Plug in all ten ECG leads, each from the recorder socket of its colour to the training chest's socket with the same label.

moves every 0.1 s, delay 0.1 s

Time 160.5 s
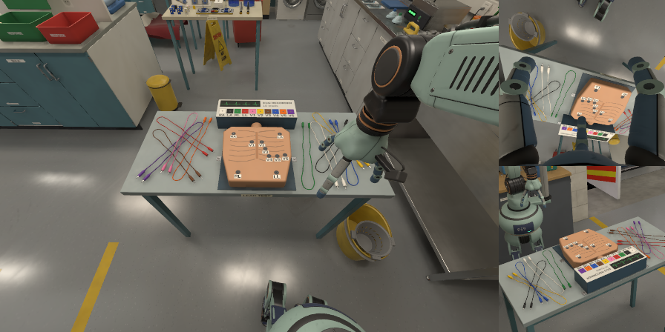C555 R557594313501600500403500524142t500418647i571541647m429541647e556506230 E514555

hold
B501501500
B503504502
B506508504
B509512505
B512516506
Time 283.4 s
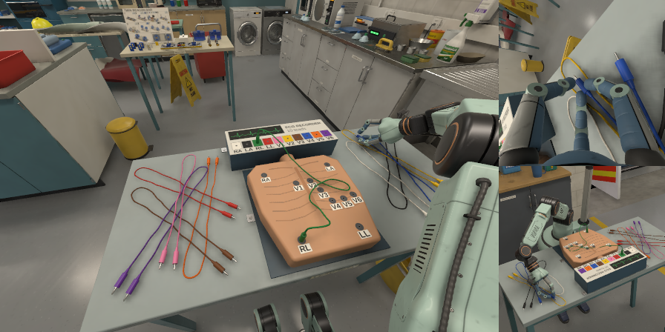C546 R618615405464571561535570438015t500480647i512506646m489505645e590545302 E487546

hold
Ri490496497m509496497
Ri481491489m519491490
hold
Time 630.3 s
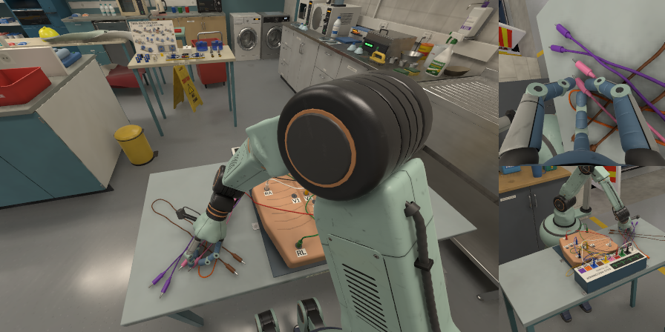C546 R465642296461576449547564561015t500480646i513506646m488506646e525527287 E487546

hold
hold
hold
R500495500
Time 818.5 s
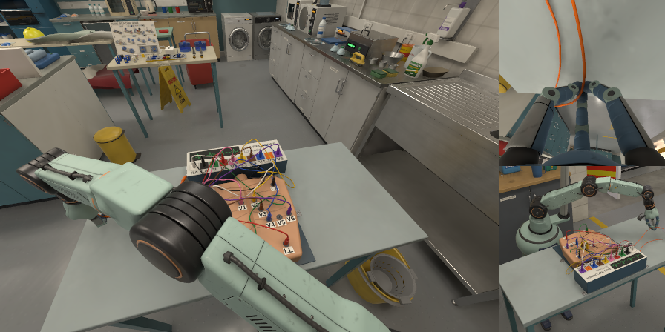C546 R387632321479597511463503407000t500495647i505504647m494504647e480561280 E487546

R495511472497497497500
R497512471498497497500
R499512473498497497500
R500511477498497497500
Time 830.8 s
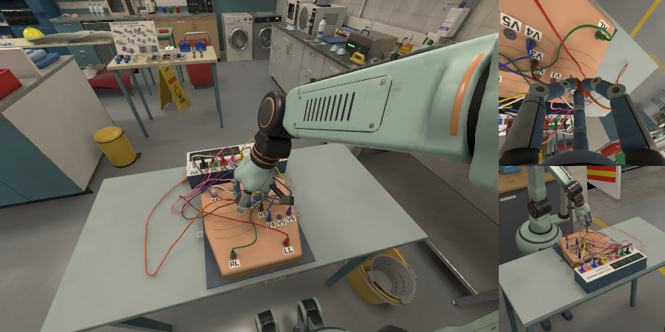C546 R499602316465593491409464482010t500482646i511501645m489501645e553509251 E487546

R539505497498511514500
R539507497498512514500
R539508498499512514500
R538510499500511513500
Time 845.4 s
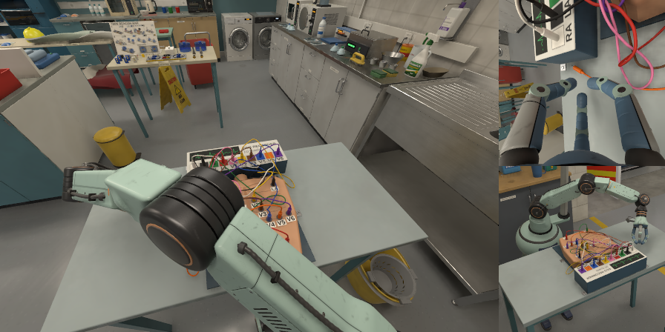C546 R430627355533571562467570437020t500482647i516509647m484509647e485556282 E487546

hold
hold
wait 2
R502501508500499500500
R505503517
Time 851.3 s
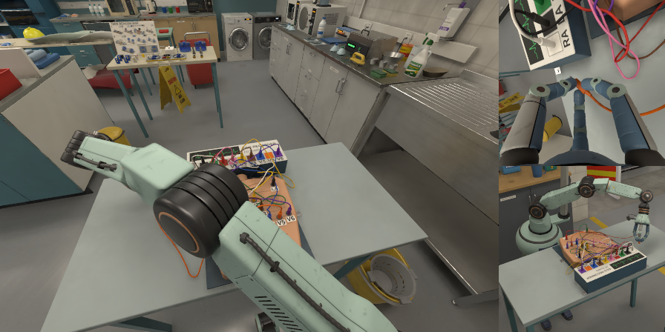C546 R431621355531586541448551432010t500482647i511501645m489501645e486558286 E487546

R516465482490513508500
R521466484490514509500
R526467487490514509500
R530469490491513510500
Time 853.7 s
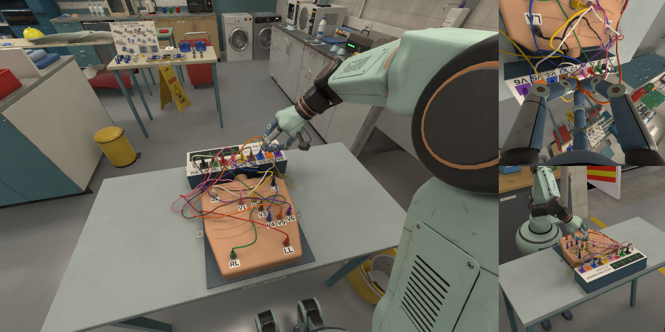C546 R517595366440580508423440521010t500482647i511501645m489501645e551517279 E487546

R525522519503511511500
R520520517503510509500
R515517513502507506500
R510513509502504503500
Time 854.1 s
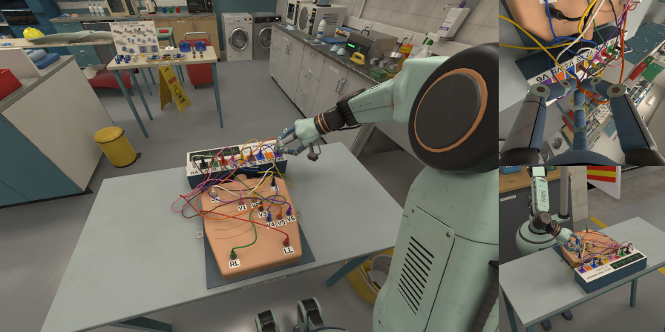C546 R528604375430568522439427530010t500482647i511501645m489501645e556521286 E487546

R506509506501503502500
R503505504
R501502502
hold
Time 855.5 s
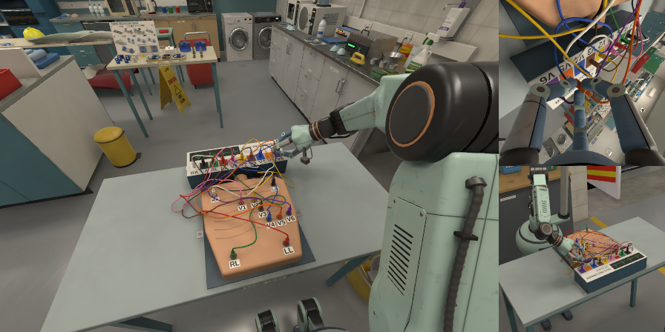C546 R526613383429565525442425532010t500482647i511501645m489501645e557527295 E487546

R498503506
R499502503
hold
hold
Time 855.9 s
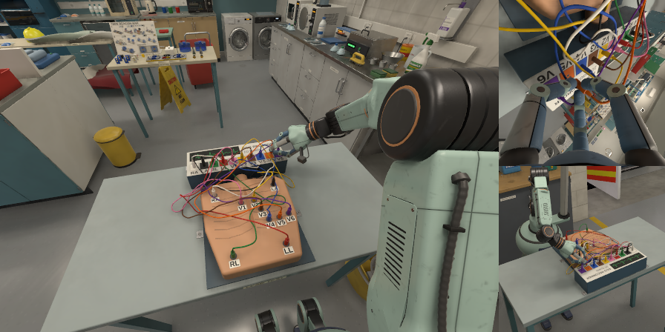C546 R525615386429565525442425532010t500482647i511501645m489501645e557529297 E487546

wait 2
R499502501
R499504502
R499504503
R499503502
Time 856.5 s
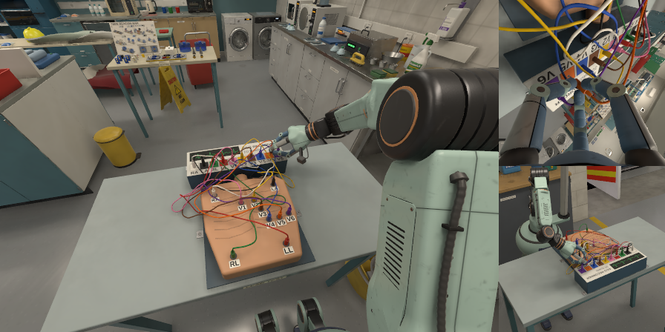C546 R525615386429565525442425532010t500482647i511501645m489501645e557529298 E487546

R498503502
R498503503
R497503504
R497503503
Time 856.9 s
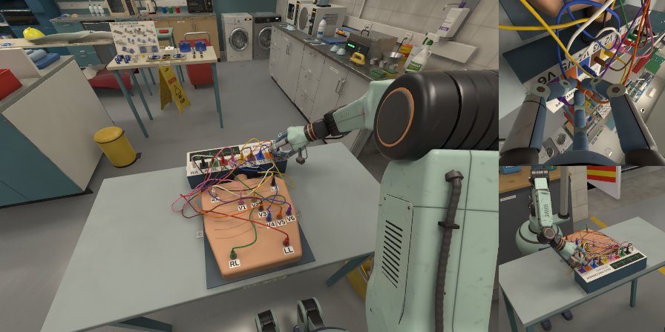C546 R524616387429565526442425532010t500482647i511501645m490501645e557530299 E487546

R497503503
R497503503
R498504502
R499505500
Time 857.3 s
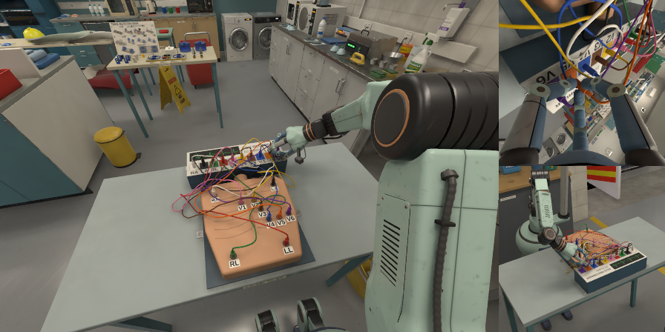C546 R524617388429565526442425532010t500482647i511501645m490501645e557531300 E487546

R499506500
R499506500
R499507500
R499508500
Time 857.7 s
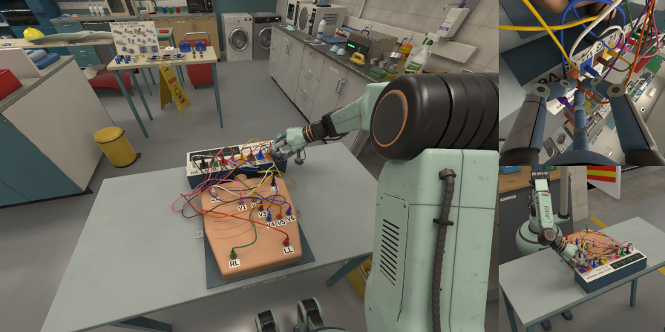C546 R524618388429565526443425532010t500483647i511502645m490501645e557531300 E487546

hold
hold
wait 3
Ri481493487m518493487
Ri480493487
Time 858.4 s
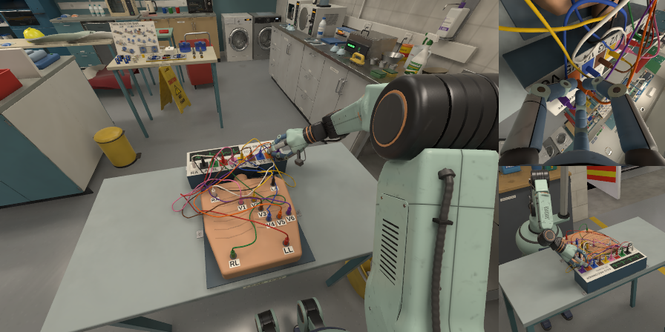C546 R524619388429565526443424532010t500483647i512503646m491503645e557531301 E487546

Rm518493487
Ri480496488m517495489
Ri480497489
hold
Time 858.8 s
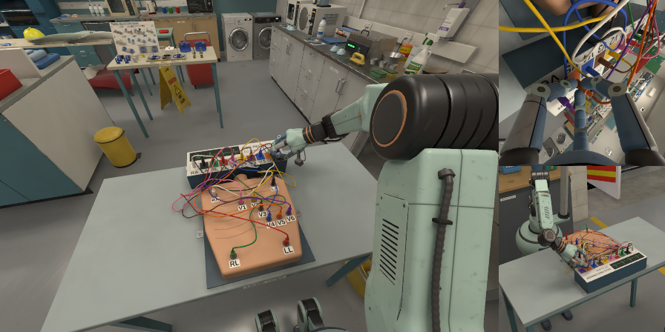C546 R524619388429565526443424532009t500483647i512500644m492501643e557531301 E487546

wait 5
R497505501
R496505502
R497505501
R499506500
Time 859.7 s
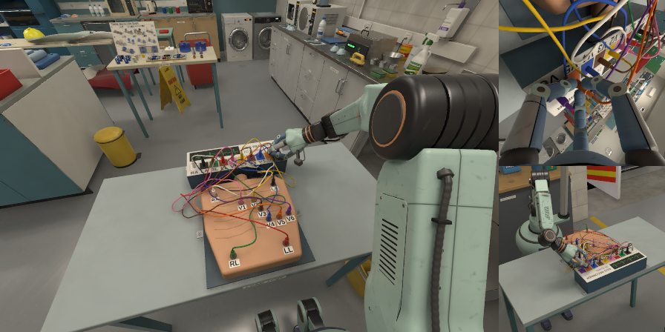C546 R523619389429565526443424532009t500483647i512500644m492500643e557531301 E487546

hold
R498505501
hold
hold
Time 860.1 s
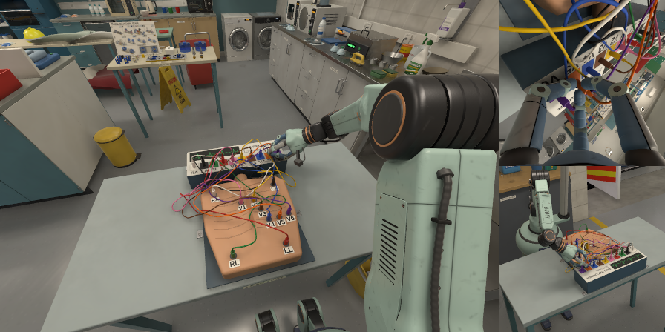C546 R524620389429565526443424532009t500483647i512500644m492500643e557531301 E487546

hold
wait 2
R498504501499500499500t500497500i507509503m489511505
R498504501498500498500t500496500i509510503m487512505
R497503501497499495500t500496500i509511503m486514505
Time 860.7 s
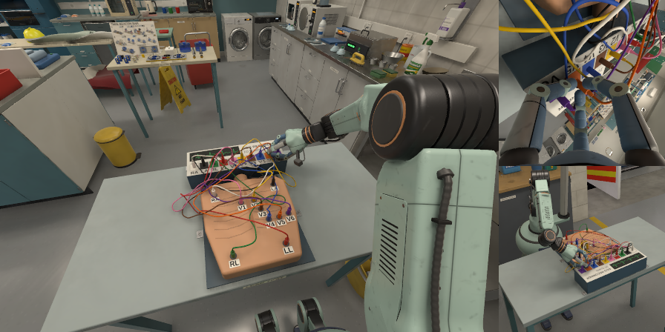C546 R524620389429566526442425532013t500483646i514504645m490504644e557531301 E487546

R497500501496499491500i505508501m488511504
R496499501495499487500t500495501i499502500m489510504
R495498502494499485500i497499500m490510504
R495498503494499484500i497497500
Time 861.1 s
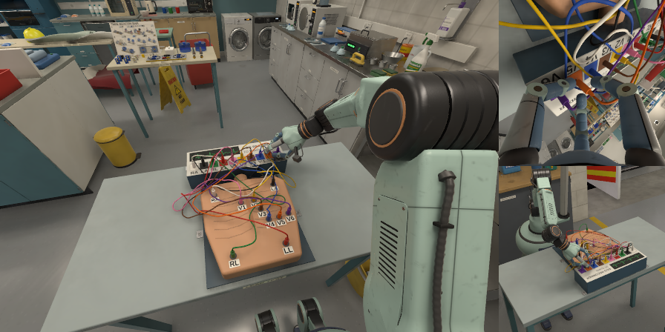C546 R524619388440577522432436536025t500480646i519512647m483508645e554530299 E487546

R496498503494499483500
R496497503494499483500t500498501m492511504
R495497503494498484500m492511504
R495498503494498484500t500499501
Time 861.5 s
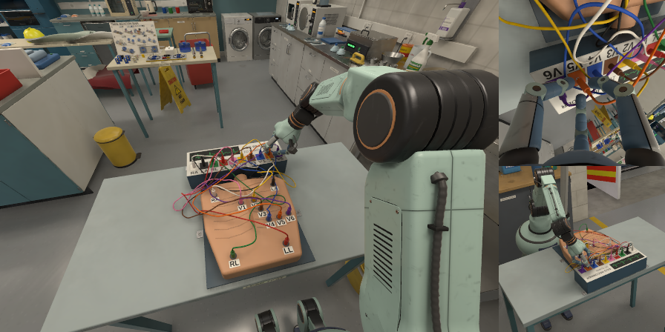C546 R523618389460590515419458540025t500478647i517510647m482508646e550530299 E487546

R495498503494498484500t500501500m493512504
R495498503494498483500t500502500
R496497503494498484500t500502499m494512503
R496498502495499486500m495513503
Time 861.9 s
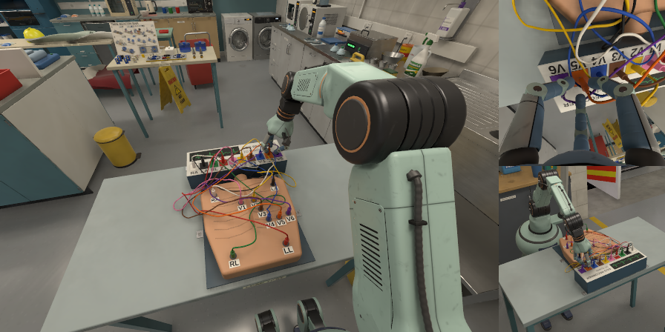C546 R523617389482598506411482541025t500479647i517510647m481508647e545533302 E487546

R496498502496499488500
R497499502497499491500
R497500502498499494500m496513502
Rm497513502
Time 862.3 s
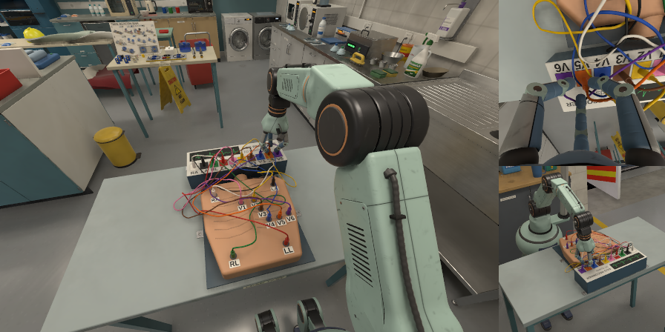C546 R523616389498600501409498542025t500480646i517510647m481509647e541537305 E487546

R497501502499499499500
R498500502m497513502
hold
Rm497513502
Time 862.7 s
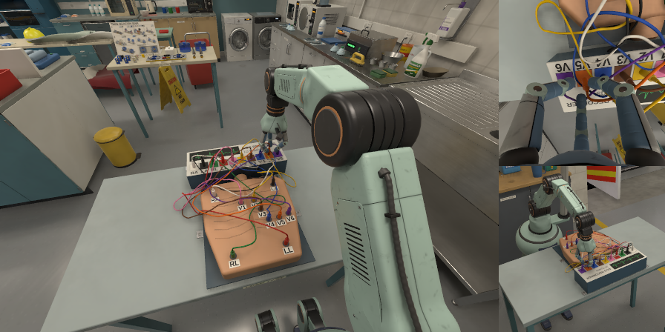C546 R523616389500600499409500541024t500480646i517510647m482510647e540538306 E487546

hold
R497500501t500504501i495497500m504504501
R494497502501498500500m505499500
R492494502t500505500i495497500m505498500
R494495501t500506499i494497499m505499500
Rt500506499i494497499m505500500
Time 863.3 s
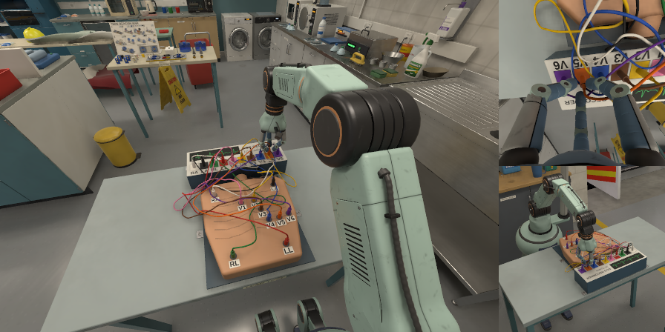C546 R522615389500600500408500540014t500484647i514507647m487505646e540538306 E487546

Rt500505500i494498499m506500500
Rt500504500i495498499m505500500
R500500501t500499500i499500499m505500500
R500500502m506500500
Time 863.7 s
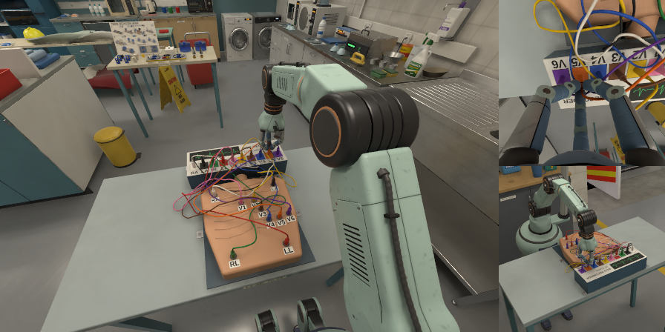C546 R521614390500600500408500540004t500490647i509505647m491502647e539538306 E487546

R501501503t500505498i493497497m506499497
Rt500512495i485492492m513496492
R501501501t500514493i482491489m515494489
R501502501
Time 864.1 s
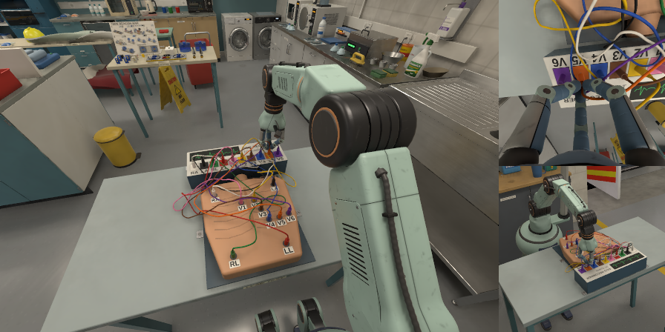C546 R522614390500600500408499540001t500491646i509504647m494501646e540539306 E487546

R500505501
R500509500i482490489m515493490
R500513500t500514492i480489487m517492488
R500516500t500515491i478488485m519491486
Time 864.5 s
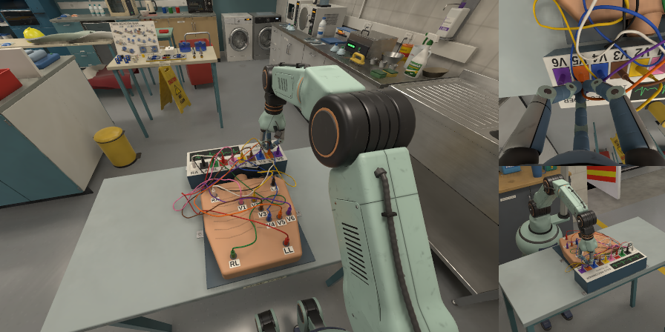C546 R522615391499600500408499540000t500492646i509505646m494501645e540539307 E487546

R500517500t500516491i478487484m520491486
R499517500
R499515500m518491487
hold
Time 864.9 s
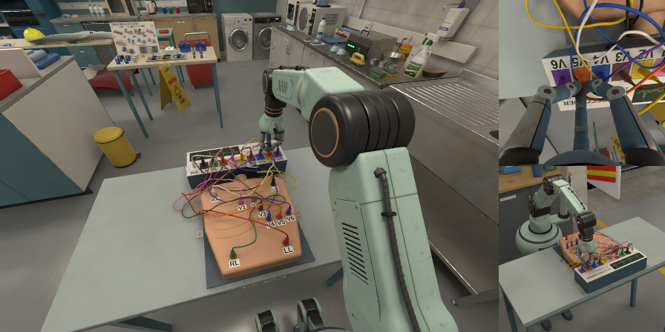C546 R522617391499600501408499540000t500492645i509506646m496500644e539539307 E487546

hold
R499510500
R499505499
R498501499
R498499499
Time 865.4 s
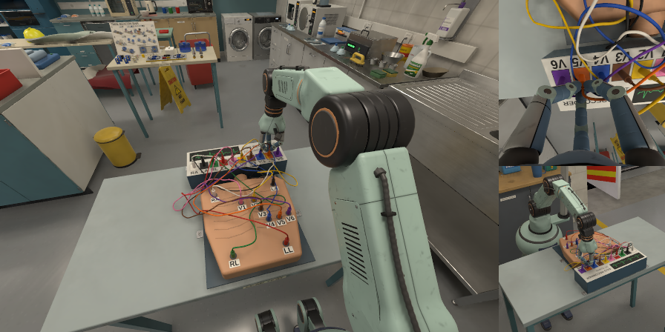C546 R522617391499600500408499540000t500492646i509506646m496500644e539539307 E487546

R499499499
hold
hold
Rt500513492i481488487m514494490
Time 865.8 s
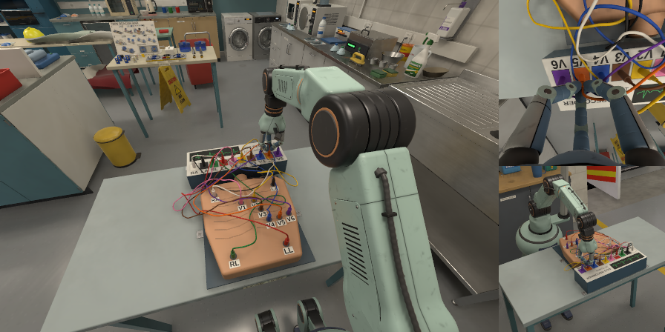C546 R522617390499600500408499540000t500491646i509506647m497500644e539539306 E487546

Rt500501497i494495494m501501497
Rt500487500i509504499m486510502
R499499500t500482501i515508500m480514503
Rt500482502i517509502m478514504
R499500500t500492501i515509502m481513504
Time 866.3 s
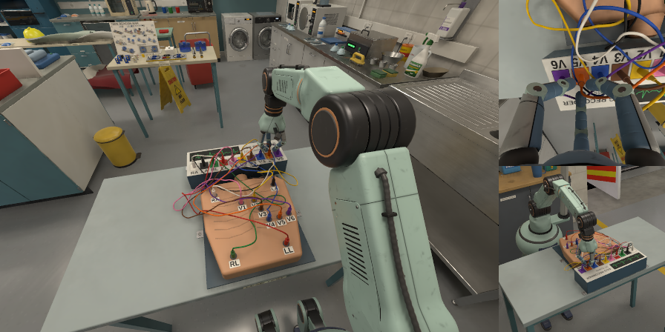C546 R522616390500600500408500540022t500477646i517509645m486506644e539539307 E487546

Ri510506501m485513503
Ri503502501m488513503
R499499502m489513502
R499496502t500501500i499500500m490514503
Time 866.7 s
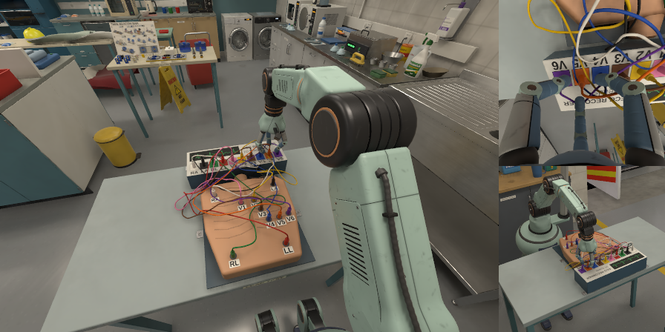C546 R522616390500600500408500540041t500472647i527516647m476509645e539539306 E487546

R501490499500499500500i497498500m491514503
R506482496501497500500i497498499m492514503
R515477490501495500500m493514503
R526475481500493500500i498499500
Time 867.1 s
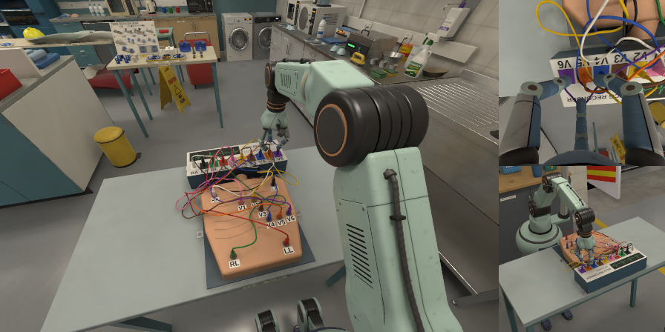C546 R524611388500600500407500538042t500473647i525514647m473516647e540536304 E487546

R534477475500492500500m497506501
R539480471500492500500m503496500
R539484471499492500500m507491499
R539487471499492500500m507490499
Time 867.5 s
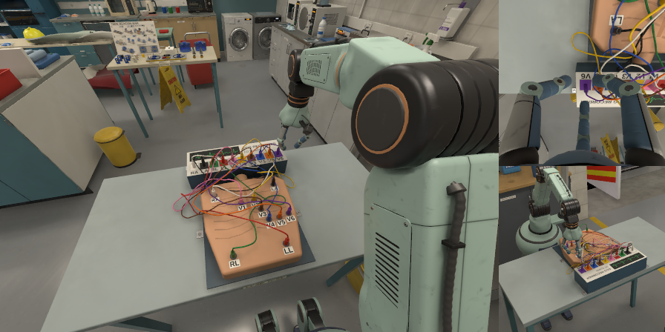C546 R539602377499600501404499527045t500473647i523513647m470522648e546526293 E487546

R537490472499493500500m505493499
R534492474499494500500m503497499
R528494479499495500500
R521496485500496499500
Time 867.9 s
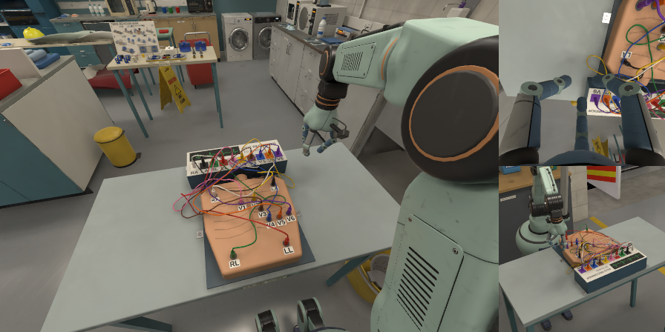C546 R555597365499600500401499517038t500473647i523513647m476514647e551519282 E487546

R513498491500498499500
R508499494
R504499497
hold
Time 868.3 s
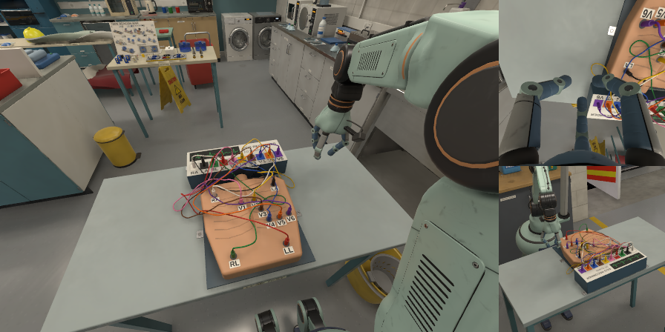C546 R560596362499600500401499514038t500473647i523513647m477514647e552516277 E487546

hold
hold
hold
hold
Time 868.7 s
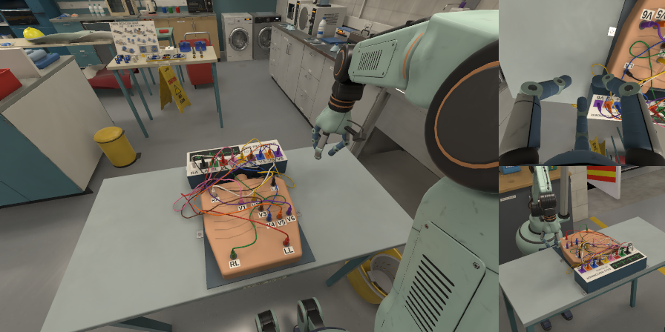C546 R560596361499600500401499514038t500473647i523513647m477514647e552516277 E487546

hold
hold
hold
hold
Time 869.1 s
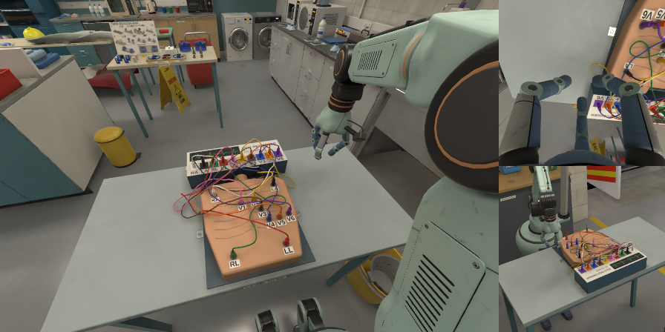C546 R560596361499600500401499514038t500473647i523513647m477514647e552516277 E487546

done
